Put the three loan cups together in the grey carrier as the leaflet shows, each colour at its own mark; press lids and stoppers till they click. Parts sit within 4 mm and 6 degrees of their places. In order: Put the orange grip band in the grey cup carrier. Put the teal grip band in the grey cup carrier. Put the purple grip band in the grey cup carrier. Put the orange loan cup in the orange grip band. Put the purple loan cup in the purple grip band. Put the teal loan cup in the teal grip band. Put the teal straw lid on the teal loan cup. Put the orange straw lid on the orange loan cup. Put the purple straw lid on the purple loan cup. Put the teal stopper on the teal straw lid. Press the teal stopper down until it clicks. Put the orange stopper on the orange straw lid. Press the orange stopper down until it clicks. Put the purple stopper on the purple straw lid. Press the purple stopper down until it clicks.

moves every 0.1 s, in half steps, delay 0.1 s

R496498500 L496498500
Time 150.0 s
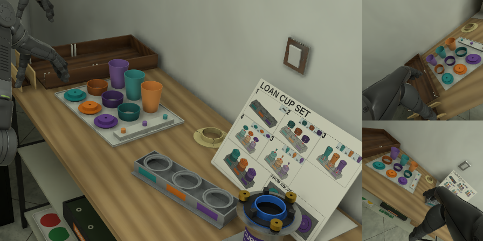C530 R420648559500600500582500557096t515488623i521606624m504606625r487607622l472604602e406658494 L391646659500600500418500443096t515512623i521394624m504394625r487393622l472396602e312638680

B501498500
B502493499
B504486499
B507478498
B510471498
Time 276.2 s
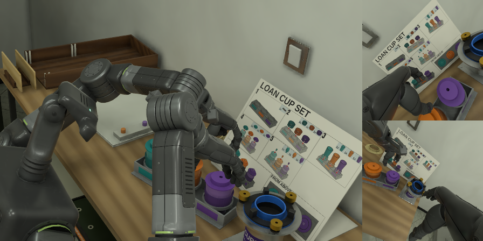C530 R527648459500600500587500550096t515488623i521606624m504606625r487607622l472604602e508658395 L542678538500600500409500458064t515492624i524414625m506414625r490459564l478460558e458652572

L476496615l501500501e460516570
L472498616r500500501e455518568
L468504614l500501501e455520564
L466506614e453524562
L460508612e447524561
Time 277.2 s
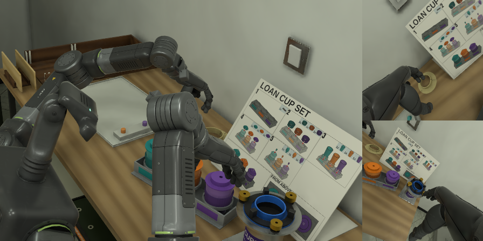C530 R527648459500600500587500550096t515488623i521606624m504606625r487607622l472604602e508658395 L524683595500600500409500459064t515492624i524414625m506414625r490460566l478461560e433662605

L439530597e436536539
L439534595e434532533
L442538589e439534529
L450540581e447534523
L459540566
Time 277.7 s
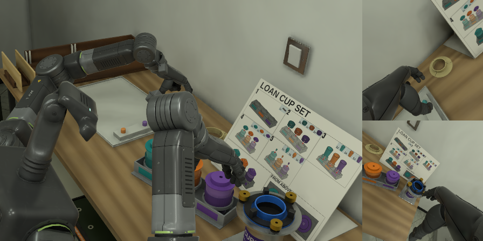C530 R527648459500600500587500550096t515488623i521606624m504606625r487607622l472604602e508658395 L510691620500600500409500459064t515492624i524414625m506414625r490460566l478461560e416672615

L469538552
L480528535
L487516523
L493508510
L496502504
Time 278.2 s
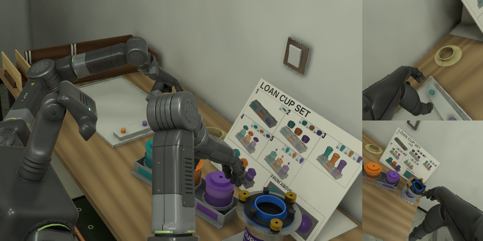C530 R527648460500600500587500550096t515488623i521606624m504606625r487607622l472604602e508658395 L504699630500600500409500459064t515492624i524414625m506414625r490460566l478461560e408678619

L498500500
hold
hold
hold
hold
hold
L500498498
hold
L500498498
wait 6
L502510498t500493500i500507500m500505500
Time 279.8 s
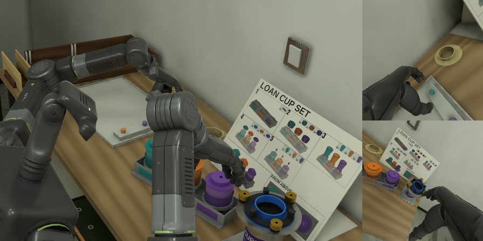C530 R527648460500600500587500550096t515488623i521606624m504606625r487607622l472604602e508658395 L504700631500600500409500458064t515492624i524414625m506414625r490460566l478461560e408678619

L504526496t500487500i500512500m500511500
L504538498t500487500i500513500m500512500
L500538500t500490500i500510500m500512500
L498532500t500498500i499501500m500501500
L498522498t500502500i500501500m500501500
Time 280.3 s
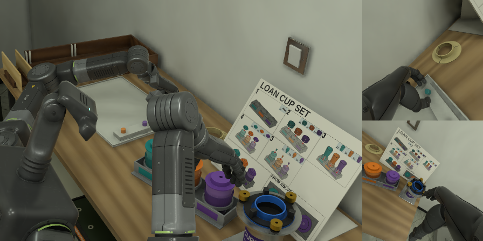C530 R527648460500600500587500550096t515488623i521606624m504606625r487607622l472604602e508658395 L505708630500600500409500458034t515478624i524429625m506428625r490460566l478461560e407681619

L498510498t500498500i500502500m501503500
Lt501494499m500505499r500500499l500500499
Lt500499500i500501500m500501500r500500501l501500500
Lt500499500i500501500m500501500r500500501
Lt500492499i499504499m500504499r500500499l500499499
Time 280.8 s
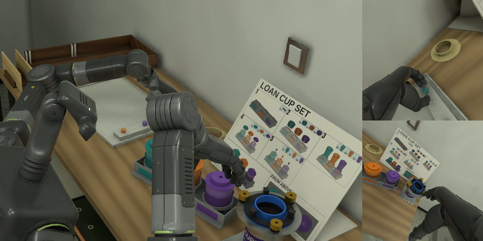C530 R527648459500600500587500550096t515488623i521606624m504606625r487607622l472604602e508658395 L505710630500600500409500458031t515476624i524431625m506430625r490460566l479461559e407683620

Lt500497500i500504500m500504500r500500499l500499500
Lt500498501m500503501r500500501l500500501
Lt500499501i500502501m500503501r500500501
Lt500497500i500504500m500504500
Lt500496500i500505500m500505500
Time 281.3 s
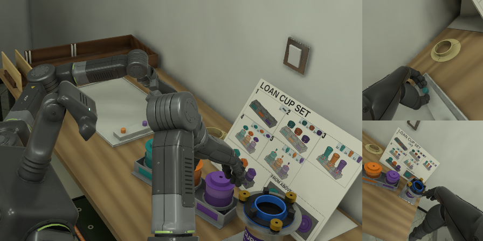C530 R527648460500600500587500550096t515488623i521606624m504606625r487607622l472604602e508658395 L505710630500600500409500458021t515471624i524435625m506436625r490460566l479461560e407683620

Lt500496500i500505500m500505500
Lt500496500i500504500m500505500
Lt500496500i500505500m500505500
Lt500498500i500505500m500505500
Li500501499m500501499
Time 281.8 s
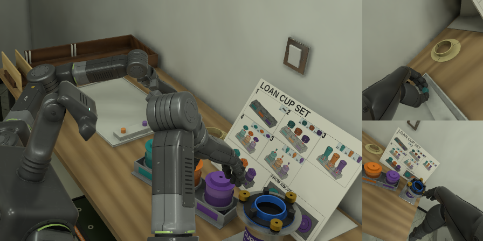C530 R527648460500600500587500550096t515488623i521606624m504606625r487607622l472604602e508658395 L505710630500600500409500458010t515467625i524442626m506443626r490460566l479461560e407682620

Lt500492498i499502499m500502498r500500498l500500498
Lt501488496i499503498m500504497r500500497
L498488500t501488496i499505498r500500497l501500497
L498470498i499506498m500506498r500500497e504482496
L500450492r500500497l501499497
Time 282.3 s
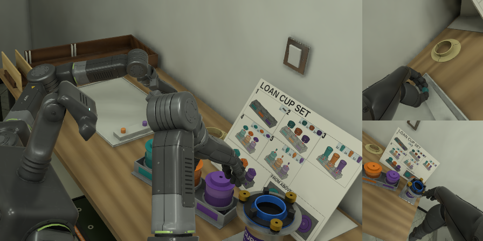C530 R527648460500600500587500550096t515488623i521606624m504606625r487607622l472604602e508658395 L505710630500600500409500458008t515465624i524442625m506443625r490460564l479461558e407682620

L499436482500498500500r500500497
L496432464500496500500r500500497l500500498
L495430442500494500500r500500497l500500498
L496432420500494500500
L495440406500494500500r500499498l500499498e517462485
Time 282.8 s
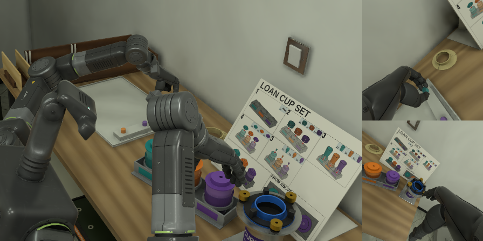C530 R527648460500600500587500550096t515488623i521606624m504606625r487607622l472604602e508658395 L505693621500600500410500456008t515465624i524443625m507443625r490460559l479460554e409675618

L495450396500494500500e521460483
L493460392500492500500e523460481
L492464390500492500500m499506497r499499499l500499499e527460479
L492470390500492502500e533462476
L494474388498492502500e539460472
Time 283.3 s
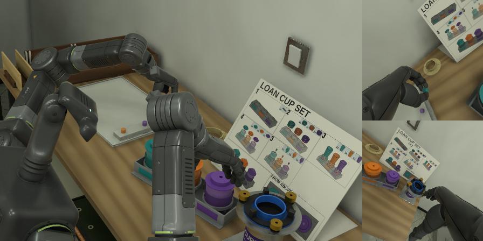C530 R527648459500600500587500550096t515488623i521606624m504606625r487607622l472604602e508658395 L503683598501600500413501450008t515465624i524443625m507443625r490459557l478459552e414665613

L494480388498492500500t501489497r500498499e540458468
L495484396500494500500e538460466
L493488406500496500500
L494496418500496500500
L494500430498496500500
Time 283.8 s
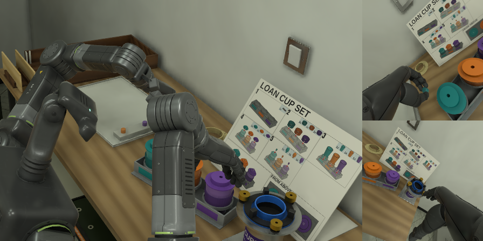C530 R527648459500600500587500550096t515488623i521606624m504606625r487607622l472604602e508658395 L502678570500600500416500445007t515465624i524443625m506443625r490457556l478458551e423655605

L495502446
L496504464
L495504478500500500500
L495502488
hold
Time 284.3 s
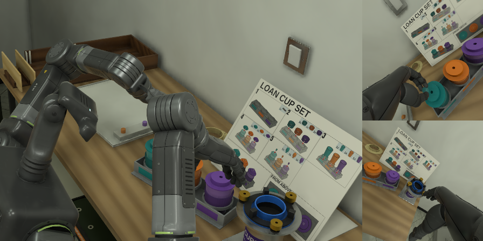C530 R527648459500600500587500550096t515488623i521606624m504606625r487607622l472604602e508658395 L501680557500600500418500443007t515465624i524443625m506443625r490457556l478458551e429652600

hold
hold
hold
hold
hold
L496498502
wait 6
L500508500
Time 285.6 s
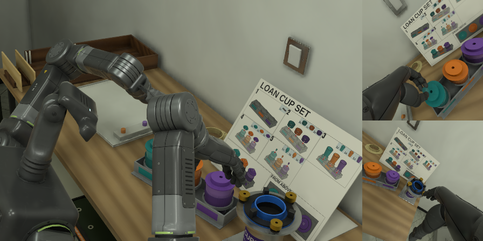C530 R527648459500600500587500550096t515488623i521606624m504606625r487607622l472604602e508658395 L501680557500600500417500444007t515465624i524443625m506443625r490457556l478458551e429652600

L502516498
L502518498
L500516498
L498514500
L496510502
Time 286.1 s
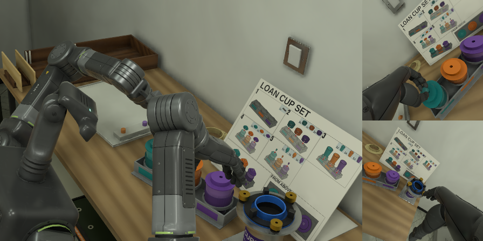C530 R527648459500600500587500550096t515488623i521606624m504606625r487607622l472604602e508658395 L502684556500600500417500444007t515465624i524443625m506443625r490457556l478458551e430653601

L496508502
L496508500
L498506500
L498504500
hold
